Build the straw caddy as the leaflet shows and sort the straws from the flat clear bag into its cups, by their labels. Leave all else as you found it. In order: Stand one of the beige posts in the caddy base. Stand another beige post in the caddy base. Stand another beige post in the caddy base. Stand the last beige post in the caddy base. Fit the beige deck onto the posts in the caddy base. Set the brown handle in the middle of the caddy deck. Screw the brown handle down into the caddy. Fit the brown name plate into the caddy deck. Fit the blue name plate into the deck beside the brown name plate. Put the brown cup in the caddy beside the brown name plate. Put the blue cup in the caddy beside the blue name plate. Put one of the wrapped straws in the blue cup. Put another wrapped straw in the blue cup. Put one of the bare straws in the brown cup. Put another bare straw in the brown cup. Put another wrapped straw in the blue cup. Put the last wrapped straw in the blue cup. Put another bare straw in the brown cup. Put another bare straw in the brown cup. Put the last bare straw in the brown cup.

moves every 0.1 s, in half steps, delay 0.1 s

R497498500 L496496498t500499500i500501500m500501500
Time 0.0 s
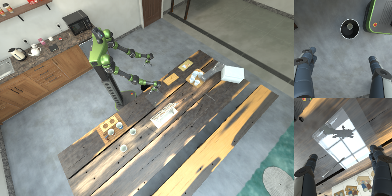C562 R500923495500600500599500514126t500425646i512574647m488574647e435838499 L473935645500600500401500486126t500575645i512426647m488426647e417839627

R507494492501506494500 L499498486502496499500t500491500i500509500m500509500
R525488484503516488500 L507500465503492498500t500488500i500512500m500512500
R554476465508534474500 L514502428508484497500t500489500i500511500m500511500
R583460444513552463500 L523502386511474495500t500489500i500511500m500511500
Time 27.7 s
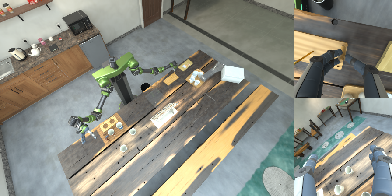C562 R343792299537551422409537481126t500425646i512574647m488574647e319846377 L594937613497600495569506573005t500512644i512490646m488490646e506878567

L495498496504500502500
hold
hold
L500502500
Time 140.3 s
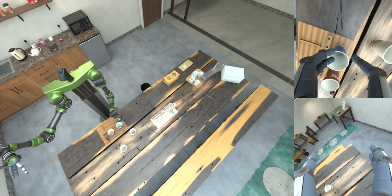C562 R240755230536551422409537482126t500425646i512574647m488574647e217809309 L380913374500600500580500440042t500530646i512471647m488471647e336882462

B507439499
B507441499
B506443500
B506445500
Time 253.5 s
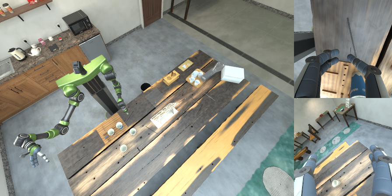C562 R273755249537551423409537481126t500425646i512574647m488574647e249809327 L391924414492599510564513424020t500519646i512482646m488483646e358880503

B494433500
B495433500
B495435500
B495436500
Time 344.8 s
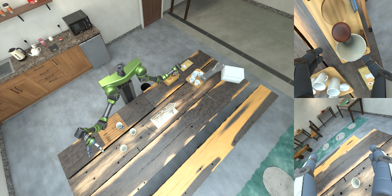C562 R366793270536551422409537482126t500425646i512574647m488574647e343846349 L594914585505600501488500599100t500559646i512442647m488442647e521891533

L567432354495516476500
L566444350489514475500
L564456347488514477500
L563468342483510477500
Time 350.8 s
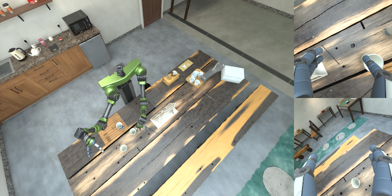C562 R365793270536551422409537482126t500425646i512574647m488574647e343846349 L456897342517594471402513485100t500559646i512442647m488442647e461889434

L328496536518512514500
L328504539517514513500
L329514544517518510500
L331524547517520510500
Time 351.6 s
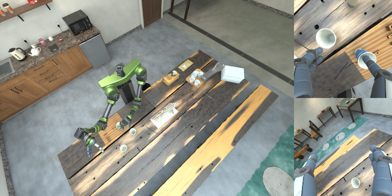C562 R365793270536551422409537482126t500425646i512574647m488574647e343846349 L398901355501599490400502504100t500559646i512442647m488442647e438885434

L372564562516528501500
L395560557511524502500
L432548540508516501500
L465536523
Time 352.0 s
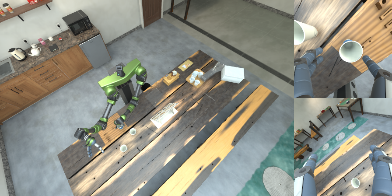C562 R365793270536551422409537482126t500425646i512574647m488574647e343846348 L378910364501600498402501518100t500559646i512442647m488442647e428884437

L490522510
L498510504
L500502503498500501500
hold
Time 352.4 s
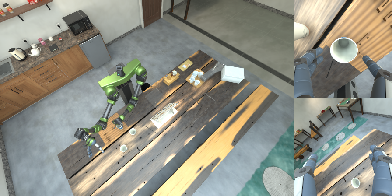C562 R366793270536551422409537482126t500425646i512574647m488574647e343846348 L372916368500600500403500523100t500559646i512442647m488442647e426884438

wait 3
L502498503
hold
L504498505
hold
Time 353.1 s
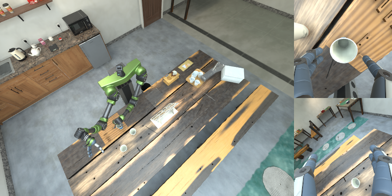C562 R365793270536551422409537482126t500425646i512574647m488574647e343846348 L371916368500600500403500523100t500559646i512442647m488442647e427884438

L502498503
hold
hold
L499516506
L496534508
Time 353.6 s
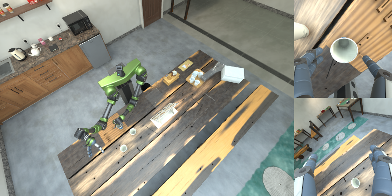C562 R365793270536551422409537482126t500425646i512574647m488574647e343846348 L372916368500600500403500523100t500559646i512442647m488442647e427885438

L496554508500502500500
L498558507
L499550506
L501534504500500500500
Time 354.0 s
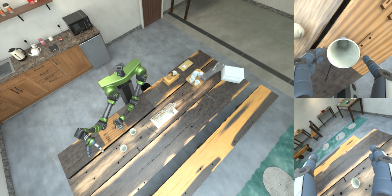C562 R365793270536551422409537482126t500425646i512574647m488574647e343846348 L371924368500600500403500524100t500559646i512442647m488442647e427886440

L500518503
hold
hold
Lt500497500i500503500m500504500
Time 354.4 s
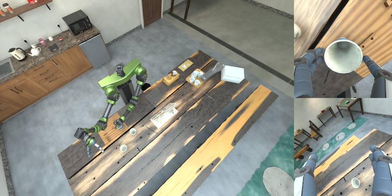C562 R365793270536551422409537482126t500425646i512574647m488574647e343846348 L371928368500600500403500524100t500559646i512442647m488442647e427887440

Lt500489500i500511500m500512500
Lt500489500i500511500
Lt500498500i500499500m500500499
Lt500496500i500503500m500503500
Lt500495500i500504500m500504500
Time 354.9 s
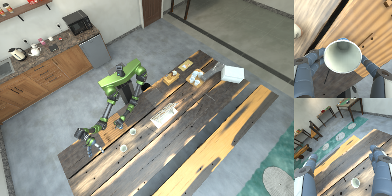C562 R365793270536551422409537482126t500425646i512574647m488574647e343846348 L371928368500600500403500524082t500550646i512451647m488452647e427887440

hold
Li500504500m500505500
Lt500496500
Lm500505500
Lt500495500
Li500503500
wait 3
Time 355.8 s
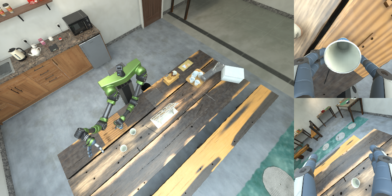C562 R365793270536551422409537482126t500425646i512574647m488574647e343846348 L371928368500600500403500524076t500547646i512454647m488454647e427887440

hold
L501482504
L506460501501498502500
L529426486512488506500
L558400467523474511500t500496500i500504500m500505500
L589382452532464516500
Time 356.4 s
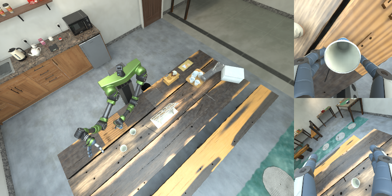C562 R365793270536551422409537482126t500425646i512574647m488574647e343846348 L371925368500600501403499523075t500546646i512454647m488454647e428886439

L608376448536458518500
L624380449536458518500
L633386452532460516500
L642398453525462514500
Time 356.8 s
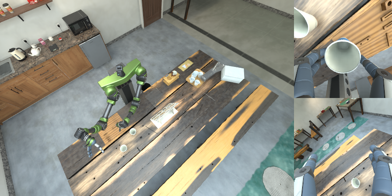C562 R366793269536551422409537482126t500425646i512574647m488574647e343846348 L387904360488598518401488500074t500546646i512455647m488455647e436878429

L651408456519464509500
L658426459512464503500
L666444463507466500500t500495500m500504500
L671462466499468496500
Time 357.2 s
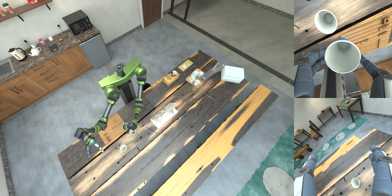C562 R365793270536551422409537482126t500425646i512574647m488574647e343846349 L410889352477594526404483477074t500546646i512455647m488455647e450871422

L676478470494470492500
L677490475490470490500t500497500
L677500482488472487500i500502500m500503500
L678506489484474485500t500498500
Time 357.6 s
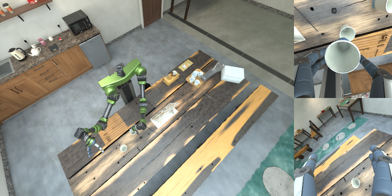C562 R366793270536551422409537482126t500425646i512574647m488574647e343846349 L438884346476595521409485461073t500545646i512455647m488456647e464870420

L678512496483476483500t500499500i500501500m500502500
L677514502481476481500
L678514509481478481500
L677514519480480480500t500498500
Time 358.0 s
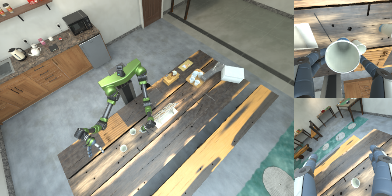C562 R366793270536551422409537482126t500425646i512574647m488574647e343846349 L467886343481598509414488450073t500546646i512455647m488456647e477872424

L676514527481480481500t500497500
L675510536481480481500i500502500m500503500
L674508541480482483500
L672504552480482483500t500498500
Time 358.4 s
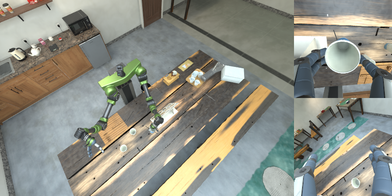C562 R366793270537551422409537482126t500425646i512574647m488574647e342846349 L495889346491600497420491441073t500545646i512455647m488456647e488876429

L670502559481484484500
L667498569482482486500i500501500m500502500
L665494573482482486500
L662492582481482487500
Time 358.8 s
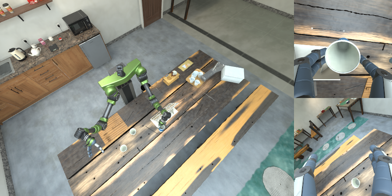C562 R366793270537551422409537482126t500425646i512574647m488574647e342846349 L520889352499599487424491435073t500545646i512455647m488456647e499880438

L650490583482484489500
L607492565487488492500t500499500
L558496539
hold
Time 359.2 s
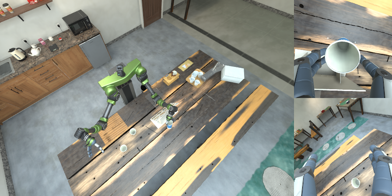C562 R366793270537551422409537481126t500425646i512574647m488574647e342846349 L548888365508597476431488429073t500545646i512455647m488456647e509883447

Lt500498500
Lt500497500
hold
L525496521498496497500
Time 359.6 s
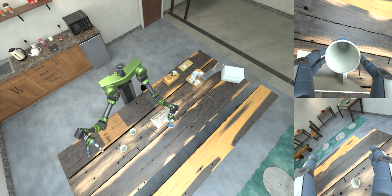C562 R365793269536551422409537482126t500425646i512574647m488574647e342846349 L550888367509597475431488428073t500546646i512455647m488456647e509883448

L569492554492490493500t500498500
L609488584489484491500
L631484608486478491500
L635484620486474491500
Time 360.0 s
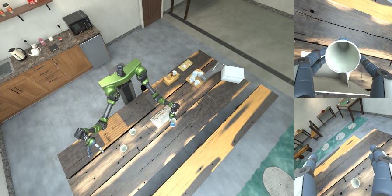C562 R365793270537551422409537482126t500425646i512574647m488574647e342846349 L558887373512596473434488426073t500545646i512455647m488456647e512884452

L629484629487470489500
L620486633490468490500
L610484640493464490500
L600484647494460492500
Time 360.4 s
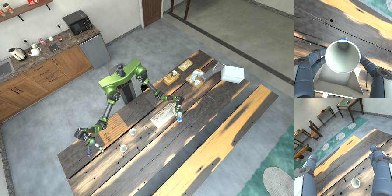C562 R366793270537551422409537482126t500425646i512574647m488574647e342846349 L580885392522592469445485418073t500545646i512455647m488456647e520886463

L589484655495456494500t500499500
L578484664495452496500
L566482668494450499500
L550480674491448501500
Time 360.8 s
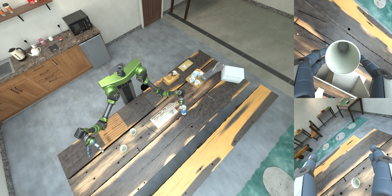C562 R365793270537551422409537482126t500425646i512574647m488574647e342846349 L595882415532590472465484408073t500545646i512455647m488456647e523889475

L536478674488448504500
L521476678486448505500
L508476680484448509500
L495476680483448510500
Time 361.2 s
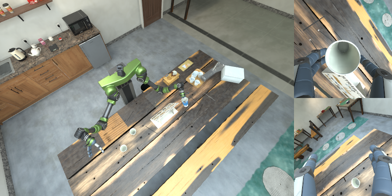C562 R366793270537551422409537481126t500425646i512574647m488574647e342846349 L603879443538590477493478403073t500546646i512455647m488456647e523893488

L482476679481446511500
L469476678481446511500t500498500
L458478677479446513500
L449482674478448514500
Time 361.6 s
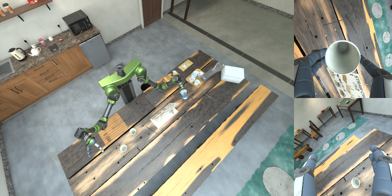C562 R366793270537551422409537481126t500425646i512574647m488574647e342846349 L602875472539589479523468408073t500546646i512455647m488456647e521897502

L442488671478448514500
L436494670479448515500
L432500668481446519500
L434510667484446522500
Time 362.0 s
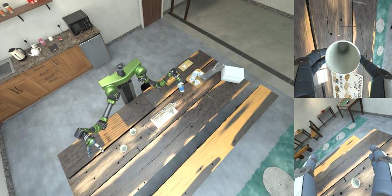C562 R366793270537551422409537482126t500425646i512574647m488574647e342846349 L593873499539590479550460423073t500546646i512455647m488456647e515901515

L436520666488444524500
L440532665493444525500
L444544665497446527500
L448556662502448530500
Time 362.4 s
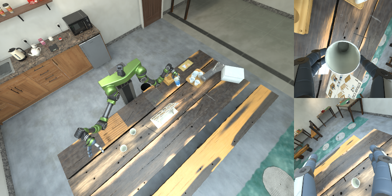C562 R366793270536551422409537482126t500425646i512574647m488574647e343846349 L583875526534593483575462446073t500546646i512455647m488456647e509903526

L449564661505450534500
L447572655507452537500
L445576652510454540500
L446578633511462539500
